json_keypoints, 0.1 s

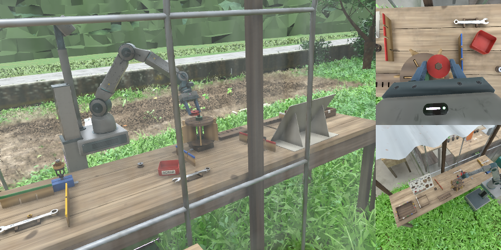R 513 -379 1057, 2 -50 -87, -100 -5 0, 57. Base. Camera -303 -1749 1464, 47 84 -29, 86 -51 -9
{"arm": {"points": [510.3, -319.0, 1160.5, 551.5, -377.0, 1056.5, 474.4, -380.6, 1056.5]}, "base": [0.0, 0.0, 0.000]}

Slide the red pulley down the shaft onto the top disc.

{"arm": {"points": [529.4, -258.5, 1177.4, 561.5, -318.3, 1072.9, 494.3, -317.6, 1073.5]}}
